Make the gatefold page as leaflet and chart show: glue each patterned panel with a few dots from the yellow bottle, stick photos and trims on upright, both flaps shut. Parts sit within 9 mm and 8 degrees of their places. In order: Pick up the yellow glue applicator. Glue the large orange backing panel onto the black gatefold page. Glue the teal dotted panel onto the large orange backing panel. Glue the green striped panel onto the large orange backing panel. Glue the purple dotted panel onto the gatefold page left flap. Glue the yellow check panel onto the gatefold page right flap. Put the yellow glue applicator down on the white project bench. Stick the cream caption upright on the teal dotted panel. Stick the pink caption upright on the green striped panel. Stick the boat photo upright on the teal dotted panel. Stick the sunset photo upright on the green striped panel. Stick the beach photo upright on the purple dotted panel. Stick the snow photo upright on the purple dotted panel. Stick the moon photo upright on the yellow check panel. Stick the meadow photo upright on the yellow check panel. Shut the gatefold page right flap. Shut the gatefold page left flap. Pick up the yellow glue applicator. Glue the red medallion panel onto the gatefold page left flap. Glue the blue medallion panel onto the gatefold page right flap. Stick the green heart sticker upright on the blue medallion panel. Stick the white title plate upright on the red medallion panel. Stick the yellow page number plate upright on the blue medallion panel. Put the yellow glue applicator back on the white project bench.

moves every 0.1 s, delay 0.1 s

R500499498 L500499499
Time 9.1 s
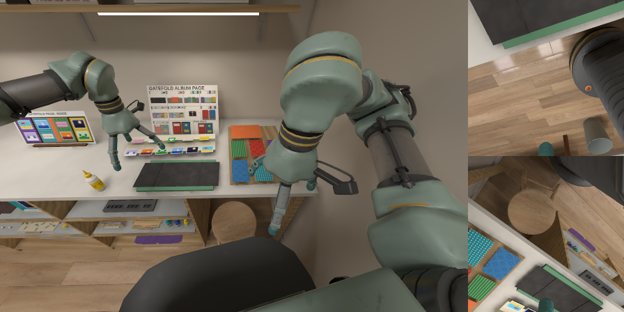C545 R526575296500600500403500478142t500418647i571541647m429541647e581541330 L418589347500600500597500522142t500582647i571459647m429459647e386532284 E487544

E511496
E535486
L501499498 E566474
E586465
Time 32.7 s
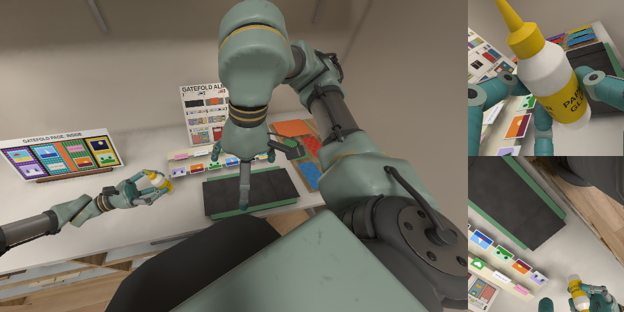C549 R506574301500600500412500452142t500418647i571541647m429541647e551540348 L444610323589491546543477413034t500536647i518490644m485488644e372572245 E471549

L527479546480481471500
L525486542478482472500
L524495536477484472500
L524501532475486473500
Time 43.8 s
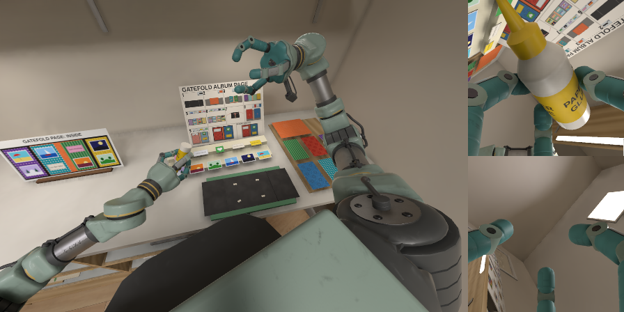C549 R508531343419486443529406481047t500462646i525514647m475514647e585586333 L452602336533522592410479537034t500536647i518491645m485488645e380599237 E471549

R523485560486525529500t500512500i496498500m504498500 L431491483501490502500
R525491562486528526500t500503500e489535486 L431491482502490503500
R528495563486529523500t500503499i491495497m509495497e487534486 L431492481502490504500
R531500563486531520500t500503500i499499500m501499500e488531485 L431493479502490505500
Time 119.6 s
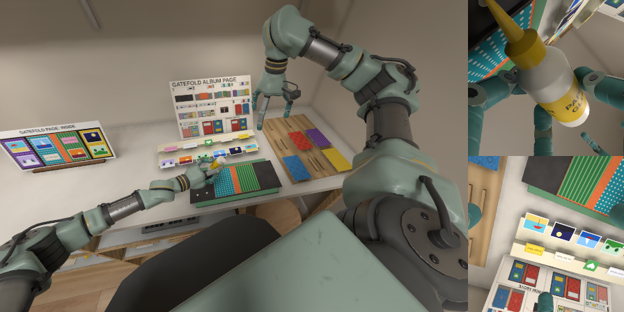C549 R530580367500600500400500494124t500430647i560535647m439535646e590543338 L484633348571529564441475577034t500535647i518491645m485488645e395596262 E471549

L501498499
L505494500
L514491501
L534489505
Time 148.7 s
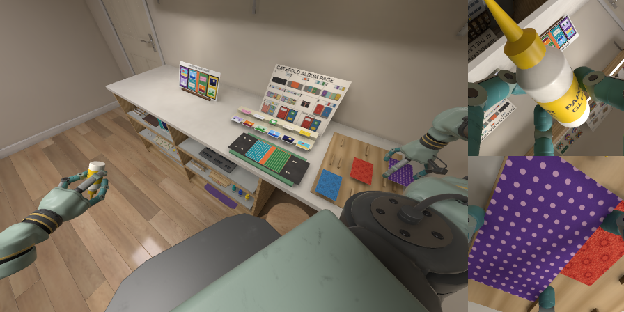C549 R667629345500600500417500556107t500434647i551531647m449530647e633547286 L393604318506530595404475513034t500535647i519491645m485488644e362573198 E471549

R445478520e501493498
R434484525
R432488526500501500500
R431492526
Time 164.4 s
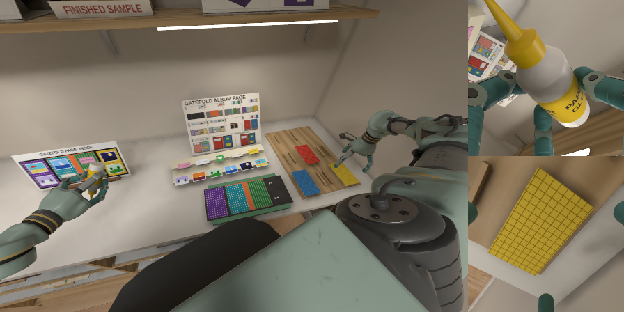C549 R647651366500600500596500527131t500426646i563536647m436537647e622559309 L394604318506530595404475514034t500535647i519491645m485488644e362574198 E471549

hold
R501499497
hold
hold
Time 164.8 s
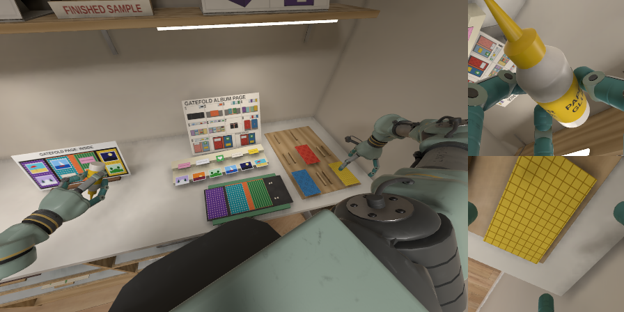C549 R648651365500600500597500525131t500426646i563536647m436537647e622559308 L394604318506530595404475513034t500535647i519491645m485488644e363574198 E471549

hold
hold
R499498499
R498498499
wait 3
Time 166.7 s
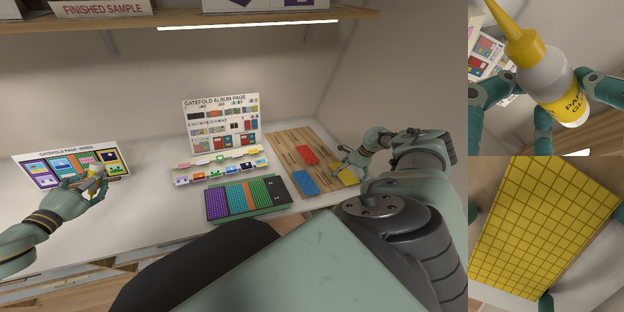C549 R647666366500600500597500525131t500426646i563536647m436537647e617570313 L394604317506530595404475513034t500535647i519491645m485488644e363574197 E471549

Rt500513500i490495500m510494500
Ri490495500m510494500
Rt500504500i499500500m501500500
Rt500496501i501500501m500500501
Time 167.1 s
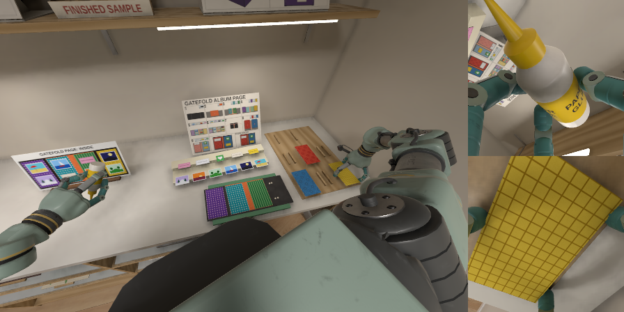C549 R647666366500600500597500525113t500436646i556533647m444533647e617570313 L394604317506530595404475513034t500535647i519491645m485488644e363574198 E471549

Rt500498501i499499501m501499501
R499497498
R499492498t500502500
R500485498i498498500m502498500
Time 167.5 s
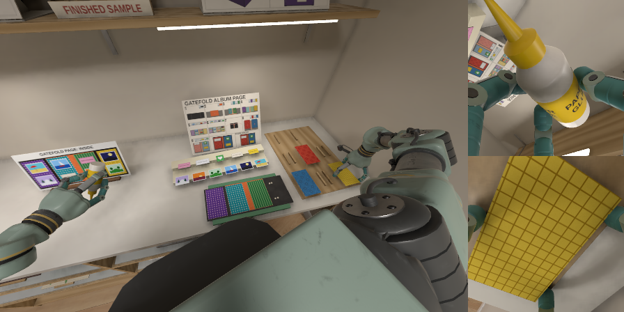C549 R647665366500600500597500525114t500434647i555532648m444533648e617569313 L394604317506530595404475514034t500535647i519491645m485488644e363574197 E471549

R500474499t500502500
R500466499
R500462499t500502500m501499500
R499465498i499499500
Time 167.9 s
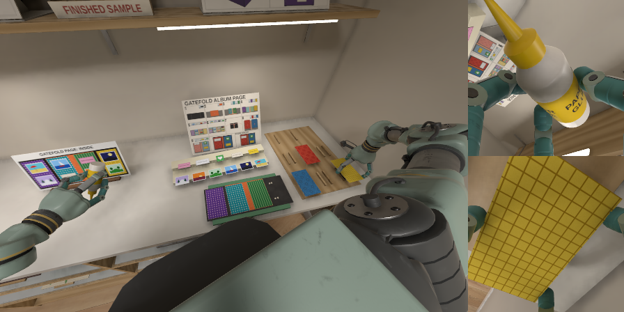C549 R647655366500600500597500525112t500435647i555532648m445532647e621561310 L394604317506529595404475514034t500535647i519491645m485488644e363574197 E471549

R499476498m502499500
Rt500503500i498499500
hold
hold
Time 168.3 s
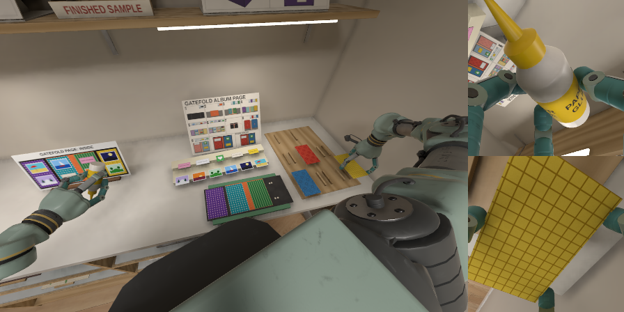C549 R647649366500600500597500525110t500435647i554532647m446532647e623557308 L394604318506529595404475513034t500535647i519491645m485488644e363574198 E471549

hold
hold
B502506500
B505516500
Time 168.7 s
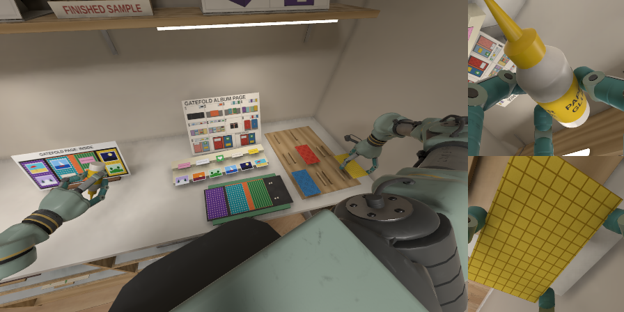C549 R646650366500600500597500525110t500435647i553532647m446532647e622557307 L393604317506530595404475514034t500535647i519491645m485488644e362574197 E471549

B508529499
B511540499
L493501496 B514550499
B517557499
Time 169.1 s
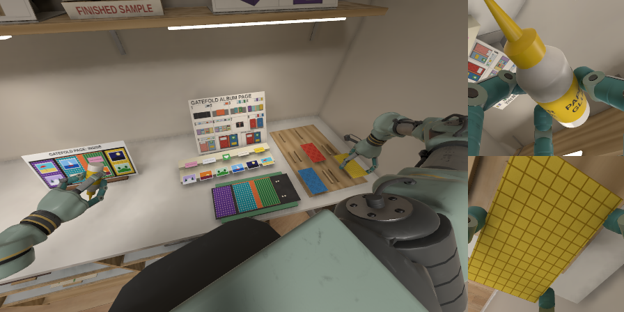C549 R645649366500600500597500525110t500435647i553532647m446532647e625556307 L392604317505530595404475513034t500535647i519491645m485488644e364573197 E471549

B519562499
B519564499
B519564498
B518561498
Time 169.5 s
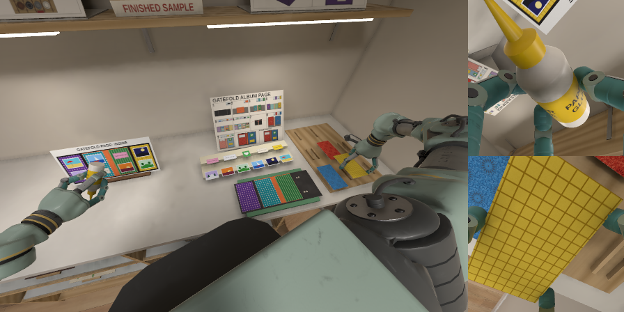C549 R647649366500600500597500525110t500435647i553532647m446532647e623557308 L394605317506530595404475513034t500535647i519491645m485488644e363574197 E471549

B517556499
B514550500
B512542499
B509531499
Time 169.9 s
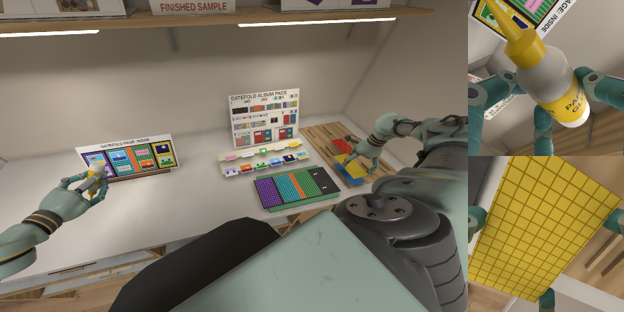C549 R647649366500600501597500525110t500435647i553532647m446532647e625557308 L394605317506529595404475514034t500535647i519491645m485488644e364574198 E471549

B506519499
hold
hold
hold
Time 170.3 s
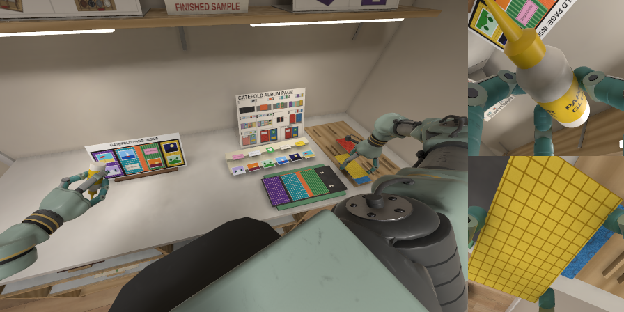C549 R647649366500600500597500525110t500435647i553532647m446532647e623558308 L394604317506529595404475514034t500535647i519491645m485488644e363574198 E471549

hold
hold
hold
hold
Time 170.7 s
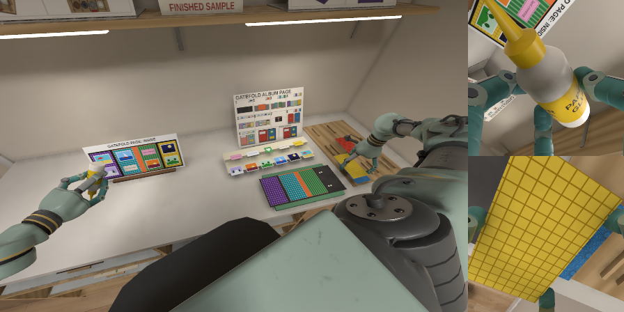C549 R646649366500600500597500525110t500435647i553532647m446532647e623557307 L393604317506530595404475513034t500535647i519491645m485488644e362574197 E471549

hold
hold
hold
hold
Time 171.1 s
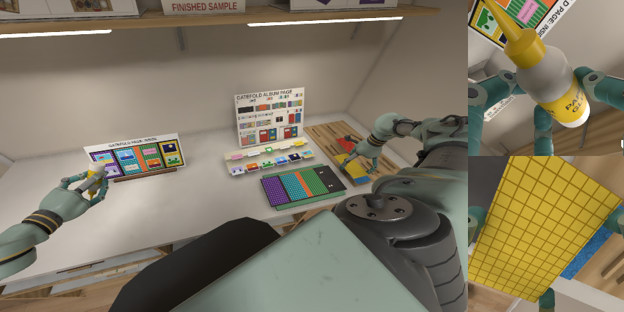C549 R647649366500600500597500525110t500435647i553532647m446532647e623557308 L394604317506530595404475514034t500535647i519491645m485488644e363574197 E471549

R498497498
R488489495
R476483490500501500500
R460488484
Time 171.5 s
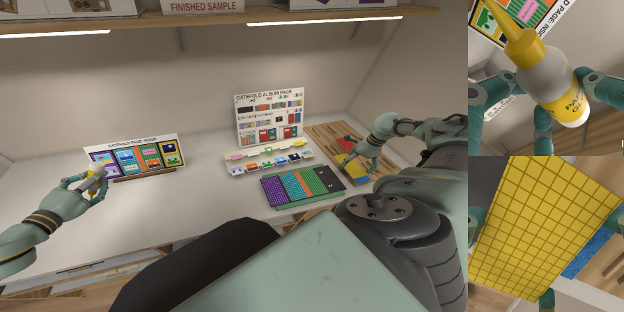C549 R643647364500600500597500525110t500435647i553532647m446532647e625554305 L394604317506530595404475514034t500535647i519491645m485488644e363574197 E471549

R450500480500502500500
R455513482
R469518488
R485514494
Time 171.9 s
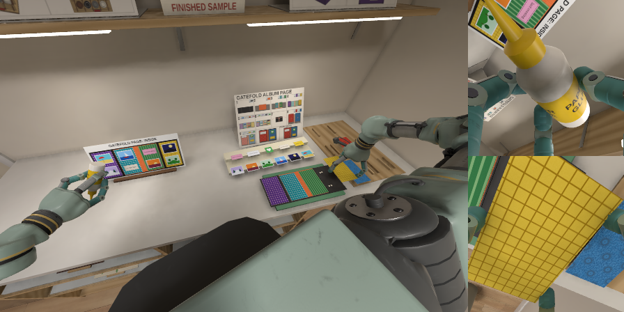C549 R628650359501600500597499523110t500435647i553532647m446532647e627550302 L394604318506529595404475513034t500535647i519491645m485488644e363574198 E471549

hold
hold
R500499498
hold
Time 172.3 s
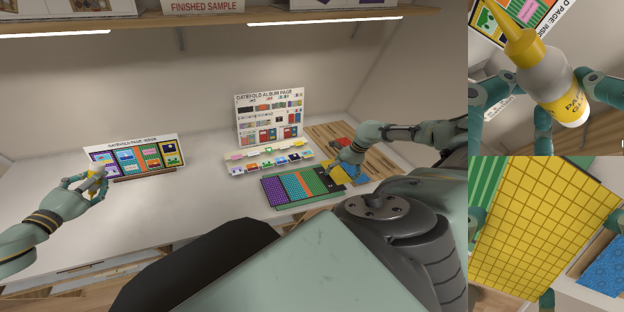C549 R627652358500600500597500523110t500435647i553532647m446532647e627550302 L394604317506530595404475514034t500535647i519491645m485488644e363574197 E471549

R499500498
R499509498500501500500
R499520498
R500523498500501500500
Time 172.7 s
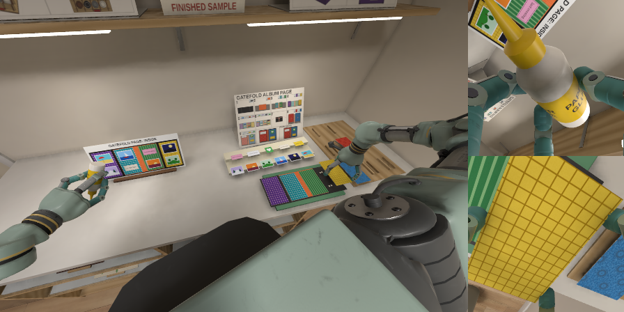C549 R626655358500600500597500523110t500435647i553532647m446532647e626552303 L394605317506529595404475513034t500535647i519491645m485488644e363574198 E471549

R500520498
R500514498
R499511498
R499506498
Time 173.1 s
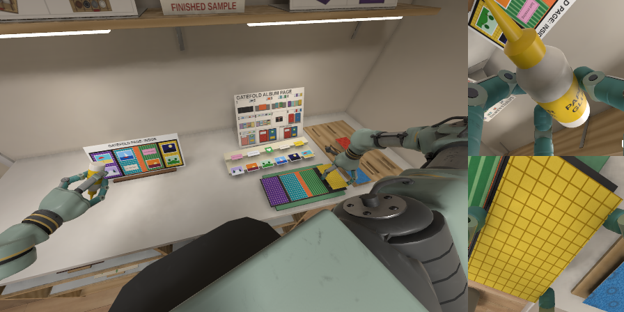C549 R626663358500600500597500522110t500435647i553532647m446532647e624556305 L394604317506530595404475514034t500535647i519491645m485488644e363574197 E471549

hold
R500499499t500501500i501499500m499499500
Rt500497500i505501500m496501500
Rt500495500i507503499m493503499
Rt500495500i506503499
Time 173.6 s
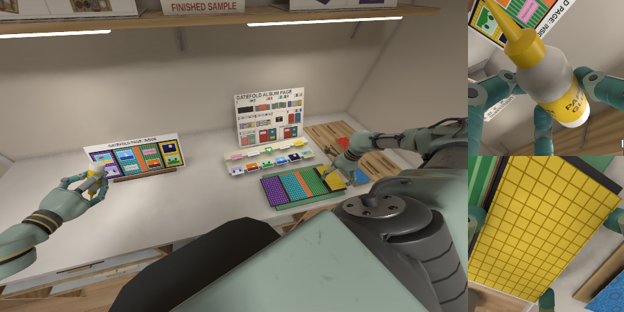C549 R626663358500600500597500522117t500433647i557533647m443533647e624556306 L394604317506530595404475513034t500535647i519491645m485488644e363574197 E471549

hold
Rt500499500
hold
hold
hold
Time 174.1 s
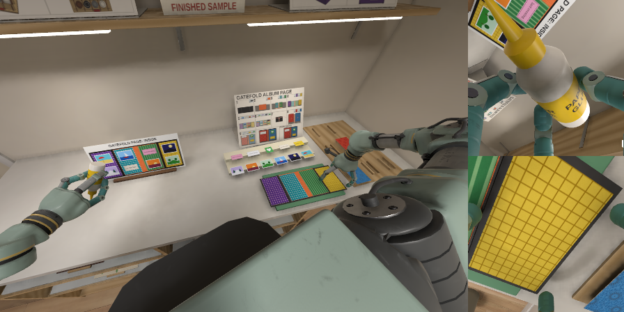C549 R626663358500600500597500522124t500430647i560535647m440535646e624556306 L394604317506530595404475514034t500535647i519491645m485488644e363574198 E471549

hold
R500492498
R500485498
R500477499
R500471499
R499468499
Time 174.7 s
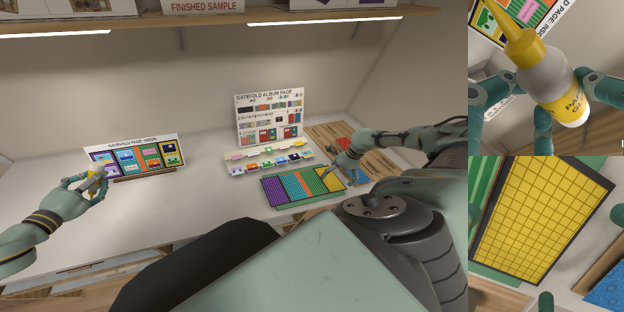C549 R626658358500600500597500522124t500430647i560535647m440535646e626552303 L394604317506529595404475514034t500535647i519491645m485488644e363574197 E471549

R500467498
R500477498
hold
hold
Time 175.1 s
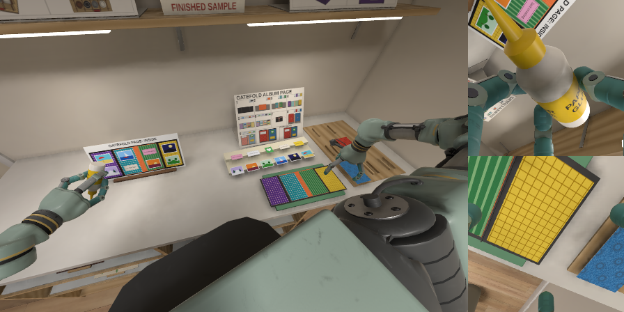C549 R627648358500600500597500522124t500430647i560535646m440535646e627548300 L394604317506529595404475513034t500535647i519491645m485488644e363574198 E471549

hold
hold
hold
L509490498498500495500
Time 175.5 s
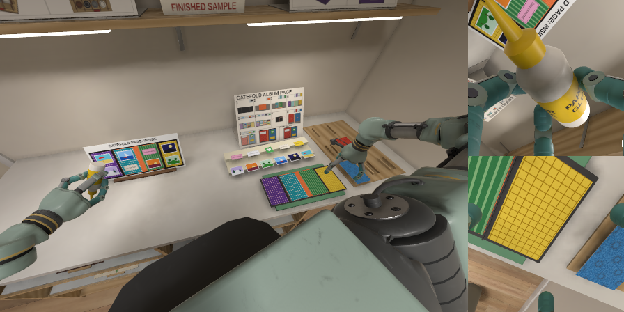C549 R626648358500600500597500522124t500430647i560535646m440535646e627548300 L394604317506530595404475514034t500535647i519491645m485488644e363574198 E471549

L520483498495500488500
L532483499491499479500
R500498499 L538490499487499471500
L542497499484498467500
